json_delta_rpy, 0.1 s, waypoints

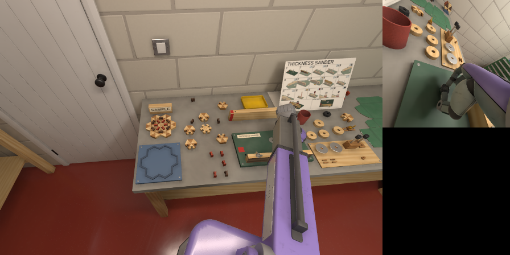R 695 -141 29, 0 1 -100, -5 -100 -1, 2, tips 18 31 105, 18 63 104, 7 33 71, -8 28 65, -17 31 56. Base. Camera 25 196 831, 57 20 -80, 33 -94 0

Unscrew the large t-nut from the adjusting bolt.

{"arm": {"position": {"x": -0.2, "y": -0.7, "z": -2.5}, "rotation": {"roll": -0.3, "pitch": -0.2, "yaw": 49.3}, "grip": 0.00, "thumb": {"thumb_x": -0.8, "thumb_y": 3.3, "thumb_z": -2.7}, "index": {"index_x": 1.1, "index_y": -5.9, "index_z": -2.2}, "middle": {"middle_x": -0.1, "middle_y": -0.5, "middle_z": 0.5}, "ring": {"ring_x": -0.1, "ring_y": 0.1, "ring_z": -1.5}, "little": {"little_x": 0.3, "little_y": 0.0, "little_z": 0.6}}}
